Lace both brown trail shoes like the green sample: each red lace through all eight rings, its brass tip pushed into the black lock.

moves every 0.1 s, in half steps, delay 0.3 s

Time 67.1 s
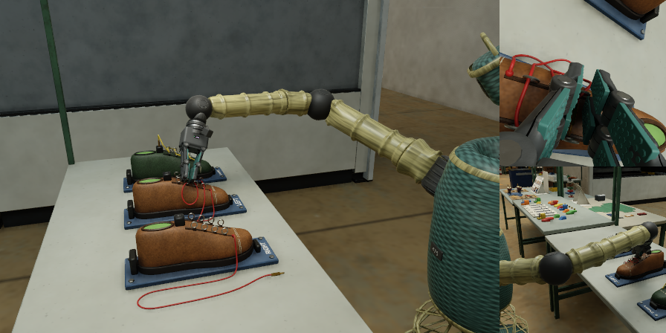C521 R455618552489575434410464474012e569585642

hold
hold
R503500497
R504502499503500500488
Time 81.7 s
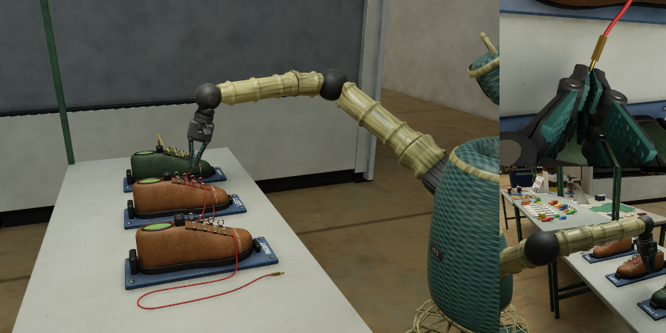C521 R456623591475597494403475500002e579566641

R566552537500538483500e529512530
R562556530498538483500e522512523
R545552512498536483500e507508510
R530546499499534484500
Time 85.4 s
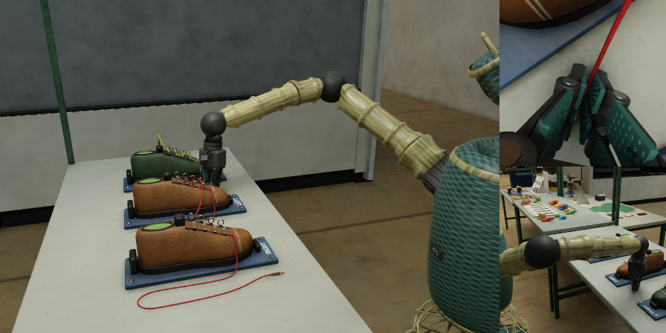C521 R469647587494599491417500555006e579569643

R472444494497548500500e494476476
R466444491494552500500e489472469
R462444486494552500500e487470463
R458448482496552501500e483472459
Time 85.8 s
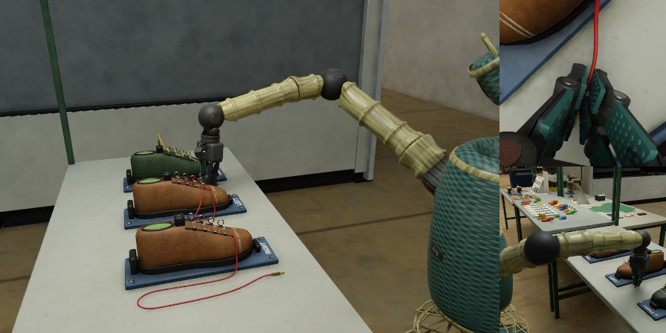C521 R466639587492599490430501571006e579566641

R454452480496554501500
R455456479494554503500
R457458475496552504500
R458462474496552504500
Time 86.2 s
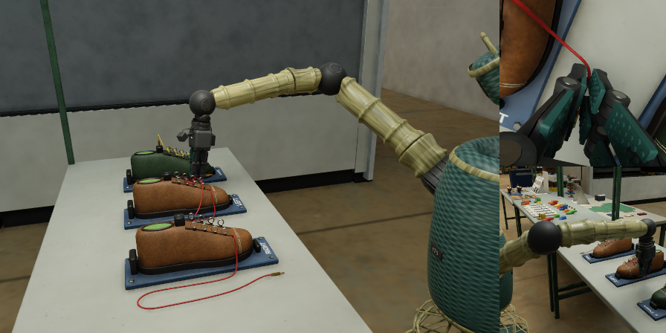C521 R457627584488599490463505593006e576560633

R460466472496554504500e481478449
R467476474497556506500e486480453
R475484474497554506500
R484488477497546506500
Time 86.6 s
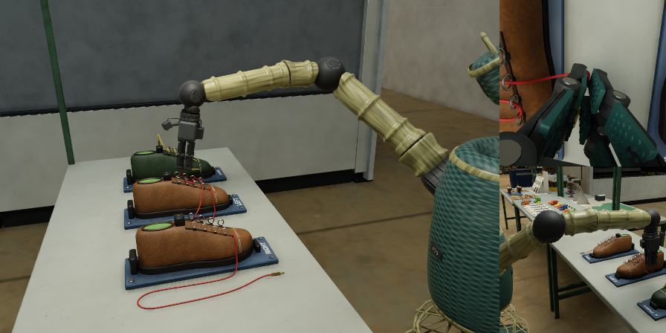C521 R447618578482598492504508600006e572554621

R491492481498536504500
R497498491499520501500
hold
R501502501
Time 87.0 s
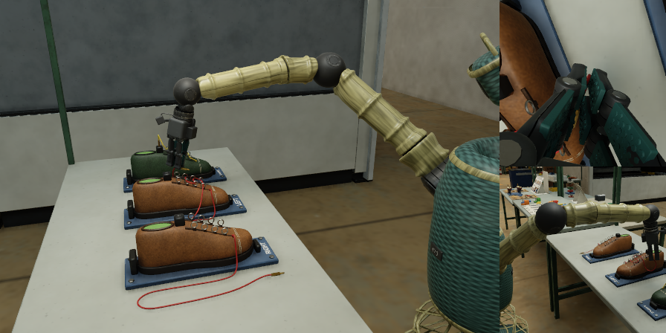C521 R442615573477597498540512591006e569549611

hold
hold
hold
R494500500494516500500
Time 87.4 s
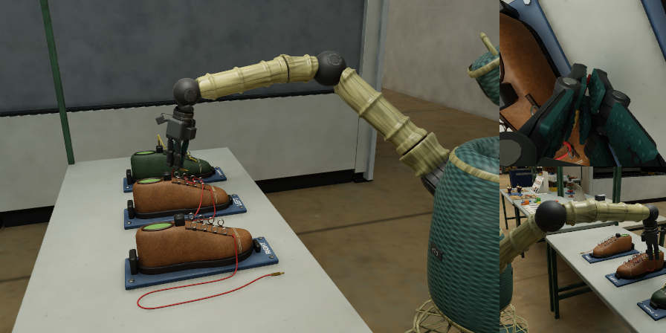C521 R442615573477597498545512588006e569547609

R489502503489532500500
R489504503486542502500e499498499
R493504504484550504500e507494502
R499502501483552505500
R503502500484550507500
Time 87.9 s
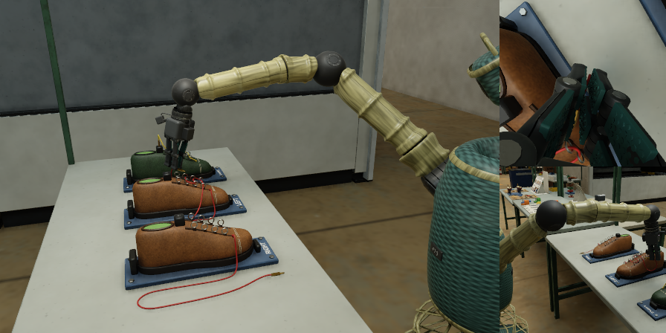C521 R440616573476597497559517579006e569547608

R509500497486548508500
R513500499487542510500
R511500497491532508500e521478499
R509500497494522506500
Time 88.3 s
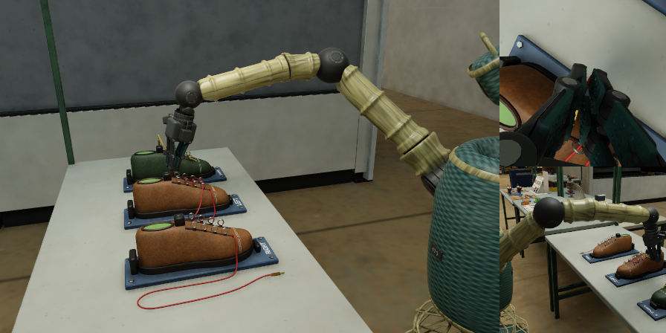C521 R440617574470595495583528548006e571545607

R507500493497512503500
R506500486
R505500485
R503498486
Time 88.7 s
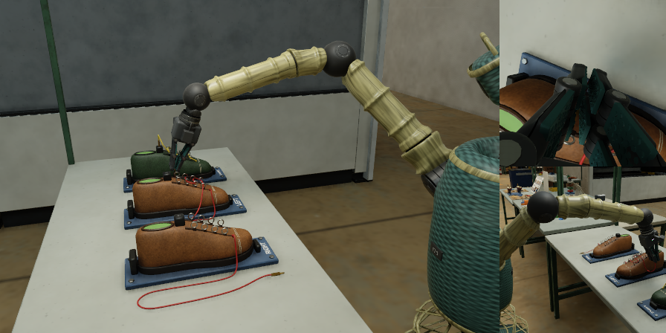C521 R442617573464593496590535527006e576539607

R503498492
hold
hold
hold
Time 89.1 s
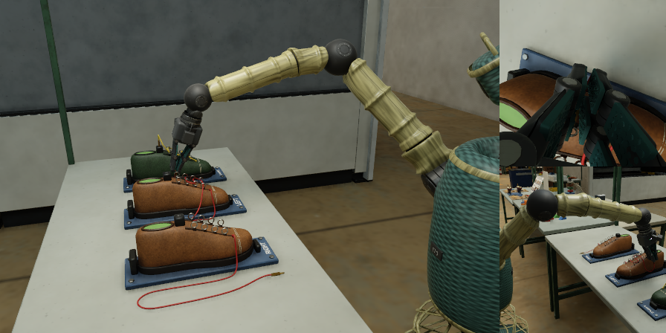C521 R443617570464593497590535526006e576538605

R503498494
R506498489
R506498483501502499500
R506498478
R505500479501502499500
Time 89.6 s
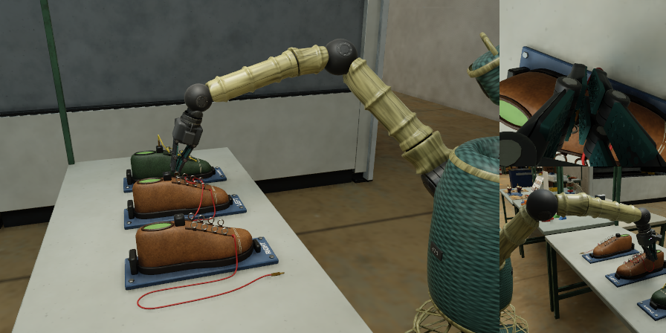C521 R443617570464593496590535526006e576538605

R505500487500502500500
R502500493
R502500496500502500510
R500500497500500500506
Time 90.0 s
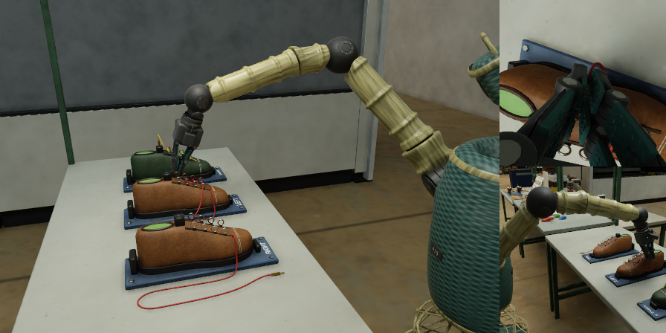C521 R444617566465594498590534525006e576536601

hold
R503500497500500500500
R501496499
R506486500
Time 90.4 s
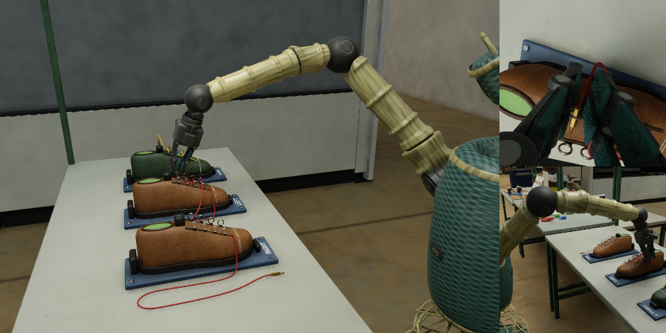C521 R444617565465594498591535525012e577535601

R510474502501500501500
R513472499511504503500e516478479
R512480492521508505503
R510484485530512508500
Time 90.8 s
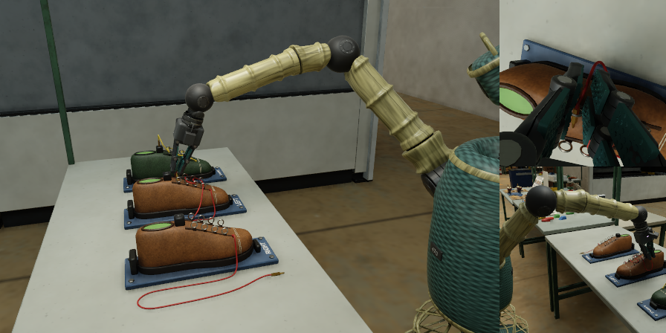C521 R445615565464593498590535524012e577535601

R512486480537512509500
R512492478538512511500
R509500478538514511500e506472373
R505504479537514509500
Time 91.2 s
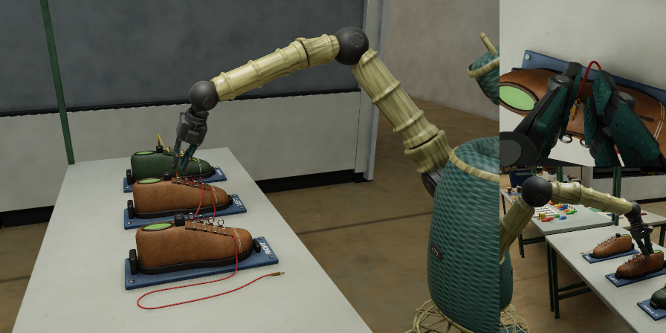C521 R448611564460590517590535525015e581528590

R503510480537512509500
R500514483527510508500
R498514486515506505500
R497508497507502502500
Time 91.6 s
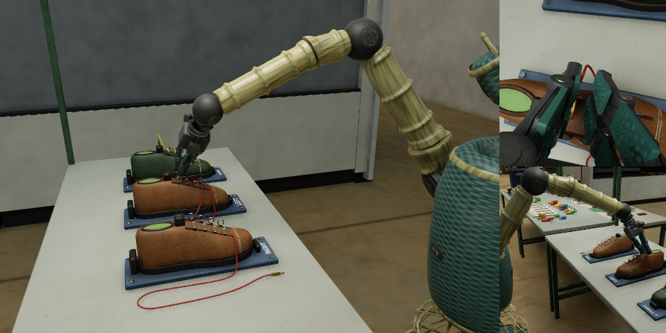C521 R449611559457579544590535526015e583521563

hold
R501500499
hold
hold
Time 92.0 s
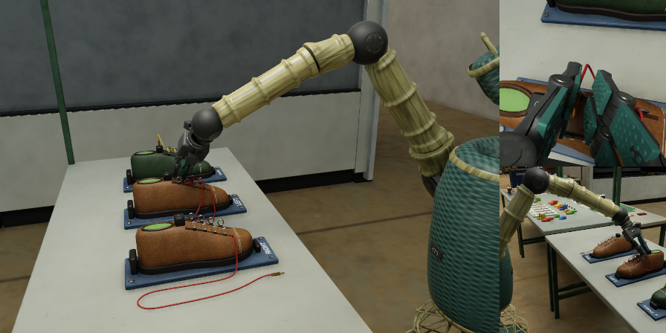C521 R449613558456572554590535526015e582523548

hold
R500500500
hold
R500500503
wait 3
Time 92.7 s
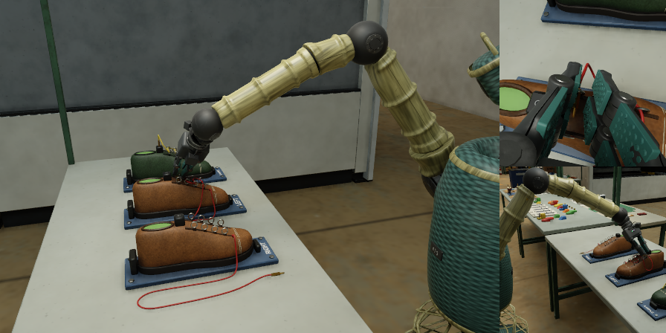C521 R449614557456572554590535526015e582523547

R496508498503502500500
R493516496
R493516496
R497506500
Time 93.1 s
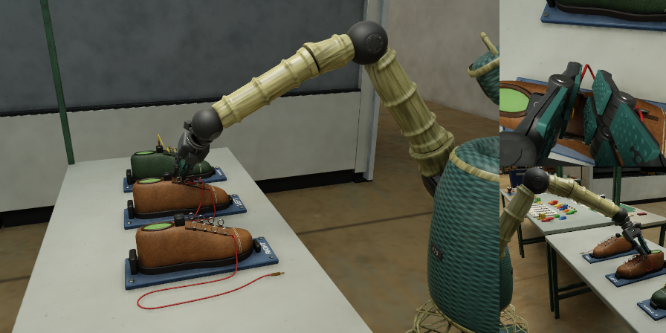C521 R449614558456572554590535526015e581523548

R499502501
hold
R497502500500500500485
hold
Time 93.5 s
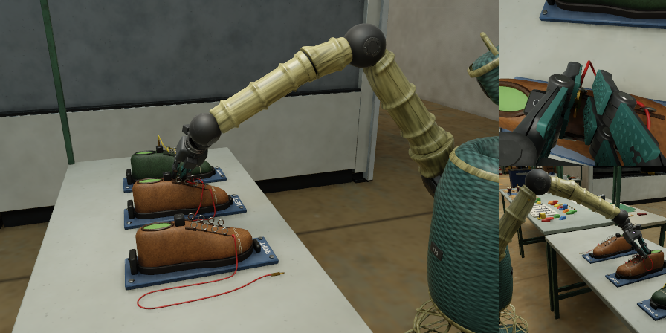C521 R448616557457571555590535526015e580524545

hold
hold
R500498497493496498500
R503490492479490495500e510490574
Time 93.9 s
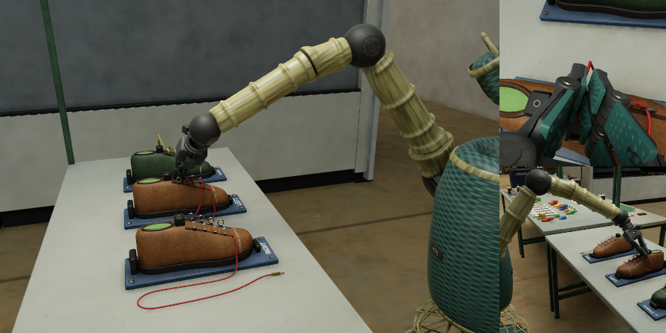C521 R448616557457572555590535526006e579524545

R504490490468488492500e507492606
R503498489463486491500e499502615
R497506489470488492500
R499508493
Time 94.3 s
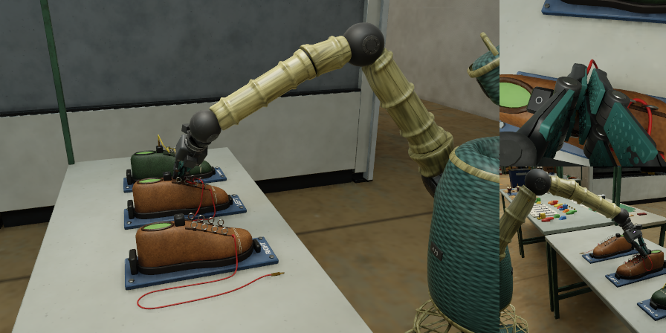C521 R448616556457574551590535526006e580523552

hold
hold
R500500500499500499510
R500500500499500499506
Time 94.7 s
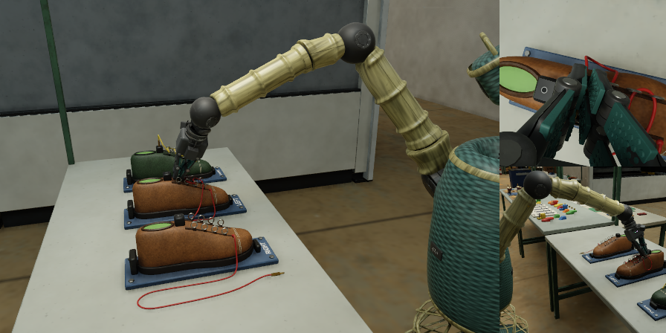C521 R448616554458586529590535526006e580524569

hold
R502498496
R500500500507502502500
R498502507518508505500
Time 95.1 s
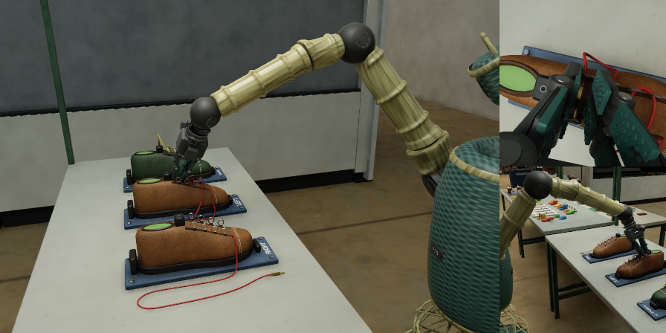C521 R448616554458586529590535526015e580524570

R498500510527512508500
R500500514530512508500
R500498514522508506500
R498500510511504503500
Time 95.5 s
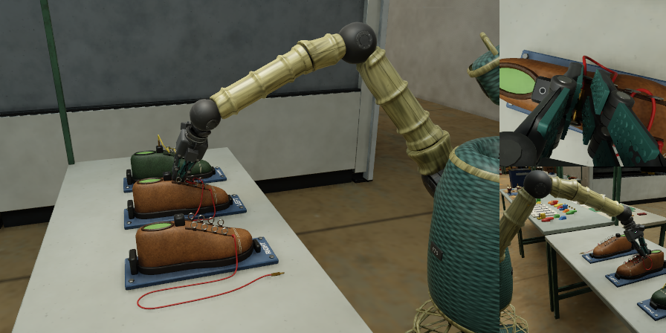C521 R448617555458583536590535526012e579524564

hold
hold
R499500496e500502506
hold
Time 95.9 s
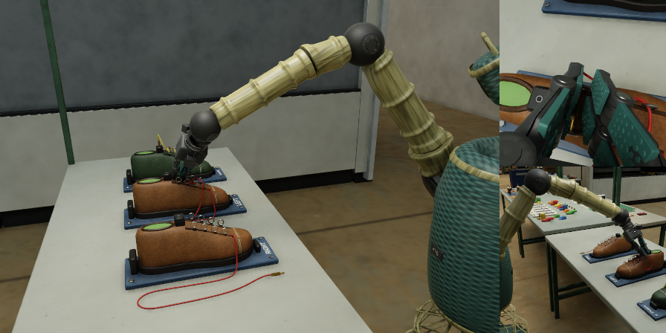C521 R448616557457574551590534526012e580524549

hold
R499500499499500501500
R496500498499498501488
hold
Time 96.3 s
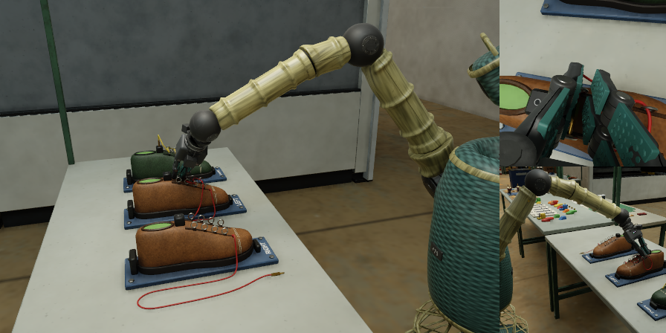C521 R448616557457574551590534526012e580524550

hold
hold
hold
R501498499493498498500
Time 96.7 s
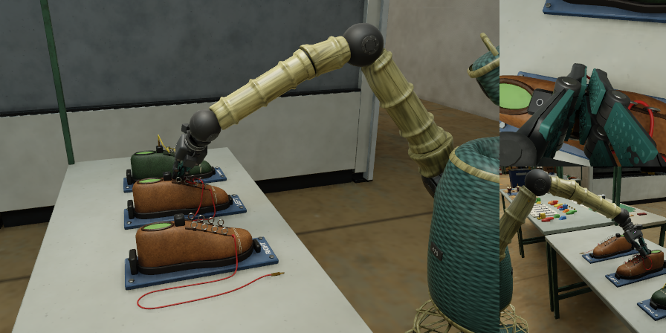C521 R447616557456575550590535526006e580524550

R502496496487496498500
R503496492485494495500
R503500486485494495500
R502504487489496497500
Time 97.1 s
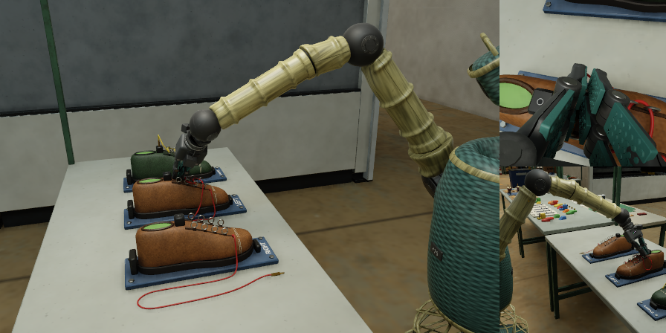C521 R447616557456576548590535526006e580524552

R500502494493498498500
hold
R500500494499498499510
R502500496499498499508
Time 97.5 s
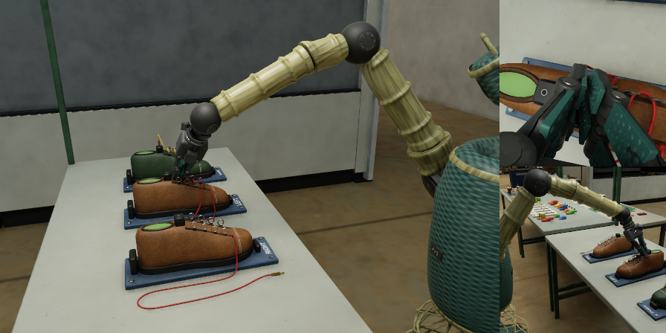C521 R447616555457581539590536526006e580523560

hold
hold
R500498500496498498500
R506486503476492492500e510496560
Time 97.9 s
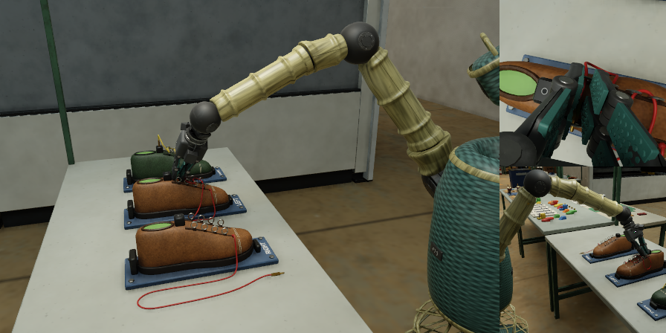C521 R448616554457582537590535526015e580524561

R511474503455484488500e517498602
R513480488452482488500e510510606
R512494461462484489508e498520585
R513500444475490494500e496516551
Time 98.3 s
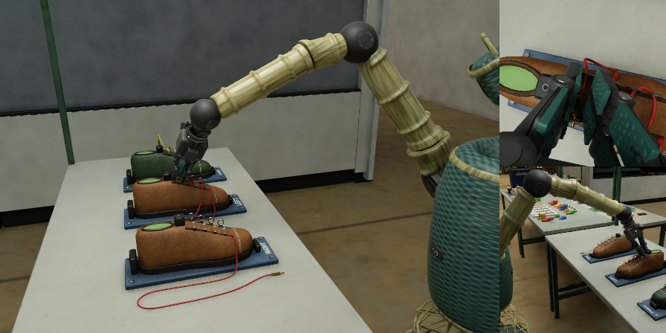C521 R448615554458586530590535526014e581523567

R517498445483494497500
R514504456487494495500
R506512469490496496500
R500516486
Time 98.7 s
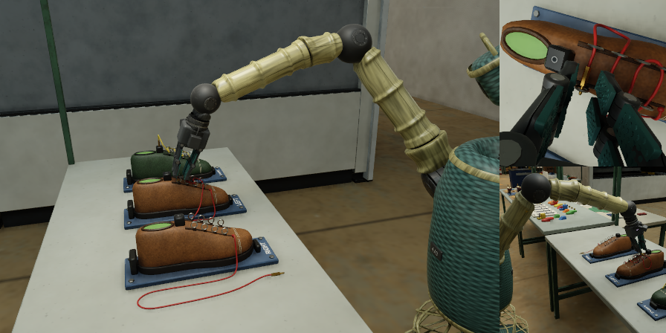C521 R451613547463593500590535526022e582526584

R499508496
R499502499
hold
hold
